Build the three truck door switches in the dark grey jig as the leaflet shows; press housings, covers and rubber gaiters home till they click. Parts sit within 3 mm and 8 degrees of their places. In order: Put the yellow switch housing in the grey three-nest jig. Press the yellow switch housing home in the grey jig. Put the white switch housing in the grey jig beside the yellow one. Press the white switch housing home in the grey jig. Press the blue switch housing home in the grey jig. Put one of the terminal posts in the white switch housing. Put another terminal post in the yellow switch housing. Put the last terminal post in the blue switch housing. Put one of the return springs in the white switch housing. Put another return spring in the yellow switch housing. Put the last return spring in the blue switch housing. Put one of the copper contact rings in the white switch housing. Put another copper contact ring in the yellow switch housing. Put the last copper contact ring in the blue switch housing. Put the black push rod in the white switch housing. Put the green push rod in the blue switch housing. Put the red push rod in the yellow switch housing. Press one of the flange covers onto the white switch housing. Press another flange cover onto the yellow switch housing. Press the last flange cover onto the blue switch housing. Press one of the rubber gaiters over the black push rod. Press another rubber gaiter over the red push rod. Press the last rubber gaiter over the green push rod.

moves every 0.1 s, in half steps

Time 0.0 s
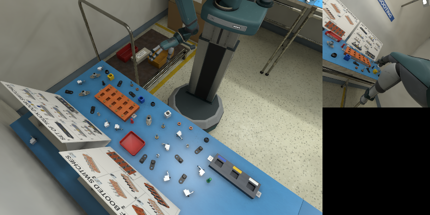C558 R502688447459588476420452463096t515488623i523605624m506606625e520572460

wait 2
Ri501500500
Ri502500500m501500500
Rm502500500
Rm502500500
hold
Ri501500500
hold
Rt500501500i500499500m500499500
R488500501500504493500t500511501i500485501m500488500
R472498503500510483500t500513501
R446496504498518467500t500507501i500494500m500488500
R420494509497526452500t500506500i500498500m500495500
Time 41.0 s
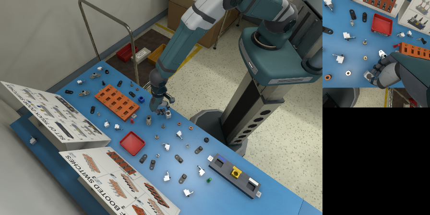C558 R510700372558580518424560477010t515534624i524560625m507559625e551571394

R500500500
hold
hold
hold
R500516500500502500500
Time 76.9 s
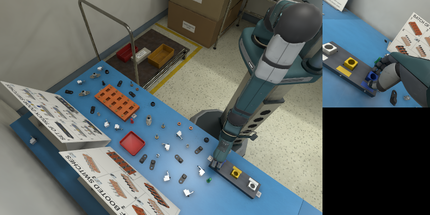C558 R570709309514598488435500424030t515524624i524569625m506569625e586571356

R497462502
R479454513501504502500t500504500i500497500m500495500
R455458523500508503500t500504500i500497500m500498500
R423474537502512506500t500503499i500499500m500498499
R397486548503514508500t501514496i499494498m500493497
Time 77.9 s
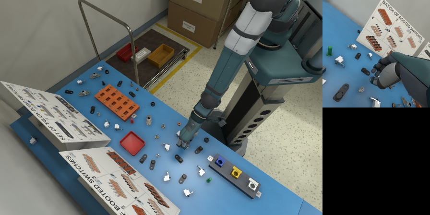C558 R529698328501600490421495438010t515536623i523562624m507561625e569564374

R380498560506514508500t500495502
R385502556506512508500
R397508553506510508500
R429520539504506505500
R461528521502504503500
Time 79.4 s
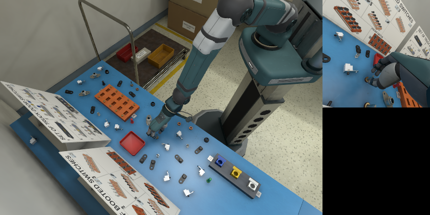C558 R500708343494600496416493447017t515531625i524563625m507563625e554576382

R500506500
hold
hold
Rt500507499i500496500m500496500
hold
Ri500496500m500496500
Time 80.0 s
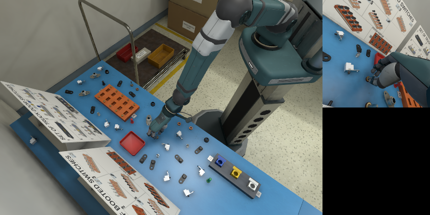C558 R500709342494600496416493447010t515535624i524560625m507560625e554577382

Rt500504500i500496500m500496500
Ri500496500m500496500
Rt500503500i500495500m500496500
Rt500503500i500495500m500496500
Rt500503500i500495500m500496500
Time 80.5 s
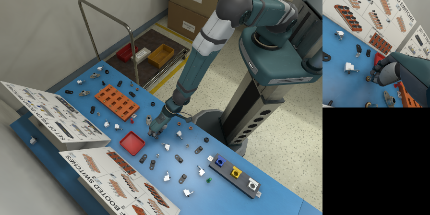C558 R500709342494600496416493447000t515540624i524554626m507555625e554577382

Rt499500500i499500500m499500500
Rm500501500
R500496500
R500480500t500502500i500498500m500499500
R500460500
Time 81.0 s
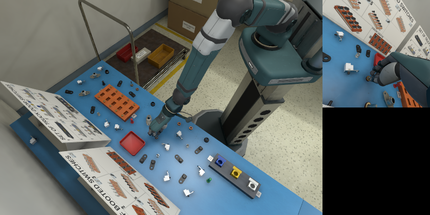C558 R500707342494600496416493447000t515540624i524554626m506554625e555576382

R502446499
R509444496500498500500i500498499
R535450480500494500500
R565462463500486500500
R593476447500480500500
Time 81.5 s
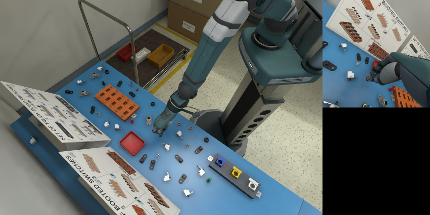C558 R507694338494600496419493442000t515540625i524552625m506554625e562564382

R612488436500476500500
R620494430500474500500
R621498429502472499500
R621498429500472497500
R623496428499472498500
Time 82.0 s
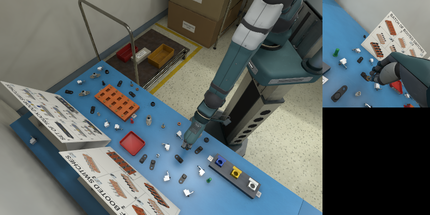C558 R537692321496600495435493424000t515540625i524552625m506554625e576559372

R623496428499470498500
R623496428500470500500
R623498428500470500500
R625498427499470498500
R626496428499470498500
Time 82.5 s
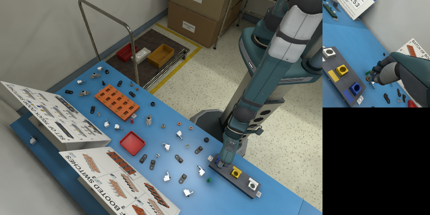C558 R569691303497600494458493409000t515540625i524552625m506554625e592558362

R624496429499470498500
R623502431499472498500
R613510435499474498500
R583522454500482500500
R550528473500490500500
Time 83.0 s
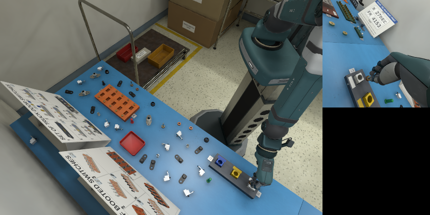C558 R597693287498600494481493402000t515540625i524552625m506554625e607562354

R522520489499496498500
R509508496
hold
hold
R501510502501494504500
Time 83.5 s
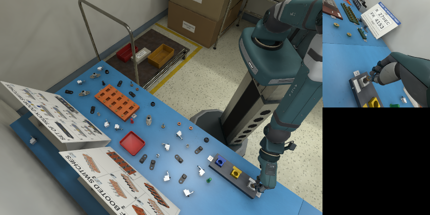C558 R601696285499600493482493402000t515540625i524552625m506554625e608565352

R502522503503488508500
R502526503
R501526502
R500528500
R500530500
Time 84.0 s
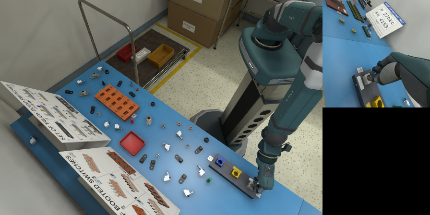C558 R601703286496600494488494401000t515540625i524552625m506554625e608570349

R500520500
hold
hold
hold
hold
hold
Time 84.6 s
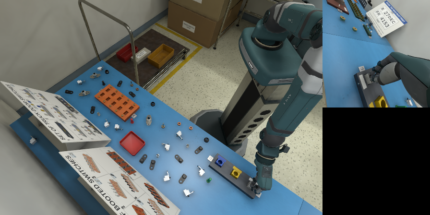C558 R601705285496600494488494401000t515540625i524552625m506554625e608572348

Rt500499499i500502500m500501499
Rt500495500i500506500m500505500
Rt500492500i500510500m500508500
Rm500507500
Ri500506500m500505500
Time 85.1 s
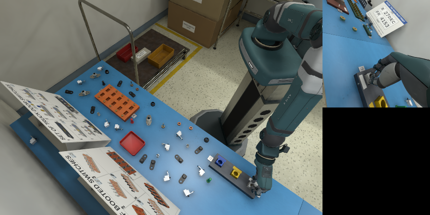C558 R601705285496600494488494401013t515533625i524561625m506561625e608572348

Ri500502500m500502500
hold
R500498500
R500482500
R498468504t500499500i500499500
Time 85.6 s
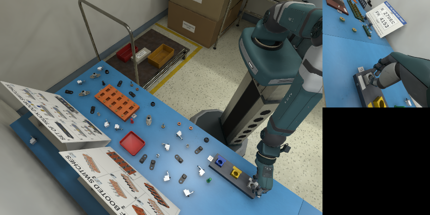C558 R601703285496600494488494401015t515532625i524563625m506563625e608571349

R489464515500502500500
R475472530500506500500
R454486556500512500500
R438500578500516500500
R429506586500518500500
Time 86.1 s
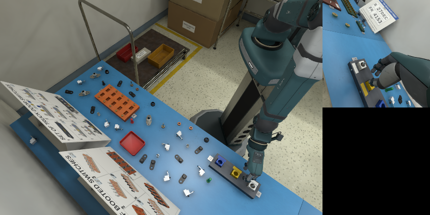C558 R590698299495600494478493403016t515532624i524562625m506563625e603564354

R430506583501520502500
R444506566500516500500
R461504545500512500500
R479502525
hold
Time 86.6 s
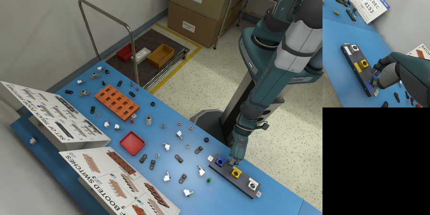C558 R580699312494600495467493406016t515531624i524562625m506563625e595562358

hold
hold
B501500501
B510500505
B524500511
R494502499502500499500 B536501517
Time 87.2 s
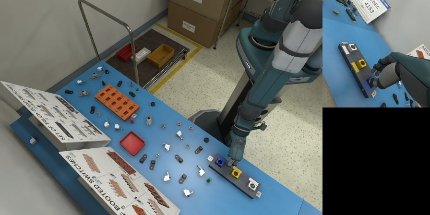C558 R576699310494600495469493405016t515531624i524562625m506563625e591562357

B538501518
B528500513
B512500505
hold
hold
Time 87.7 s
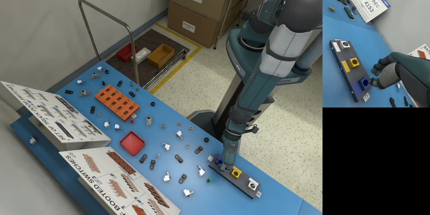C558 R570699307495600495472494404016t515531624i524562625m506563625e582562354

hold
hold
hold
hold
R495484506500502500500t500499500i500501500
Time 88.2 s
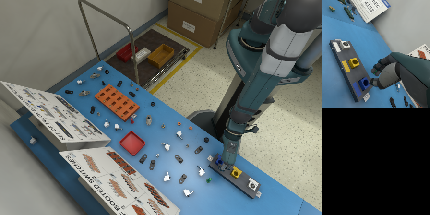C558 R570699307495600496472494404016t515531624i524562625m506563625e582562354

R481472514500506500500
R457474536499514498500
R432484557499522498500
R413494571499528498500
R405502577499532498500
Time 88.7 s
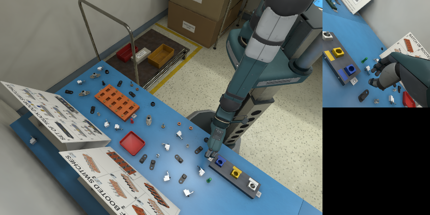C558 R554695320495600495455494411017t515531624i524563625m506563625e575557361

R403506581500532500500
R401504582500532500500
R401504585500534500500
R400504583500536500500
R400504583498534501500
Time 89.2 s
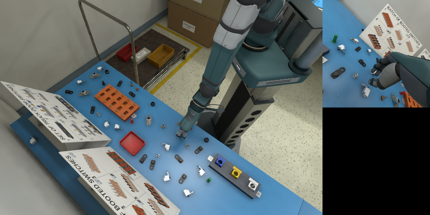C558 R529696340495600496430494429017t515531624i524563625m506563625e558558372

R401506582498534501500
R406510578500532500500
R416516571500528500500
R442526550500518500500
R467532529501510502500
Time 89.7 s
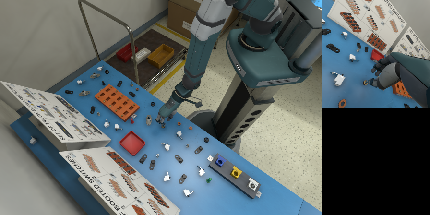C558 R509700356495600496415493447017t515531624i524563625m506563625e546562383

R486522515
hold
R500500503
R500500500500500500500
R500502500
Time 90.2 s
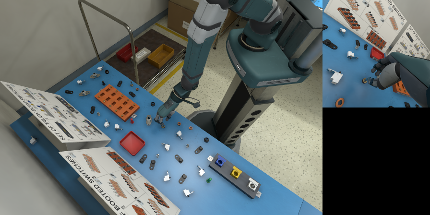C558 R508702357494600496415493448017t515531624i524563625m506563625e543564383

R497512500
R497522500
R497528500
R500528500
R500518500
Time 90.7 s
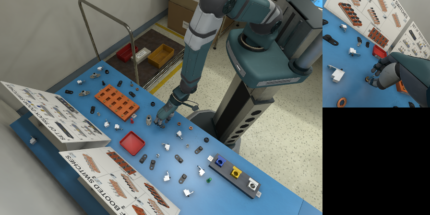C558 R508708357494600497415493448017t515531624i524563625m506563625e541570382

hold
hold
hold
Rt500506500i500495500m500495500
hold
Ri500495500m500495500
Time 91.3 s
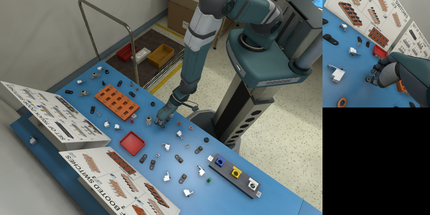C558 R508709357494600496415493448008t515535625i524559625m506558625e540570382

Rt500505500i500495500m500495500
Rt500505500i500495500m500495500
Rt500505500i500495500m500495500
Rt500503500i499497500m500499500
Rt500501499i499499499
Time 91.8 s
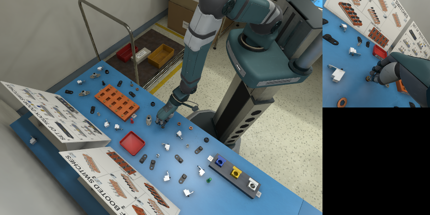C558 R508709357494600496415493448000t515540625i524553626m506553626e540570382

R501490502
R500470500
R500454500t500502500i500499500m500499500
R502444499
R516446488500496500500
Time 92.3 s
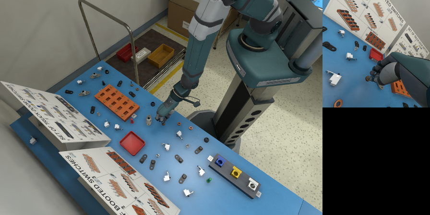C558 R508698357494600496415493448000t515540625i524553625m506554626e544562384

R541454468500488500500
R570468447500480500500
R591482428500472500500
R604492419500468500500
R609496416500466500500
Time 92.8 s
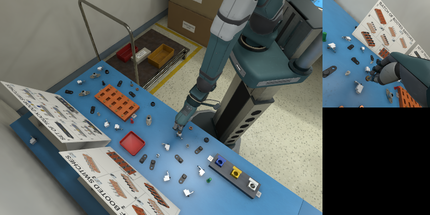C558 R529692341495600495429493429000t515540625i524553625m506554626e557555377

R612498413499464498500
R612496413499464498500
R612496413499464498500
R611496412499466498500
R614496412499466498500
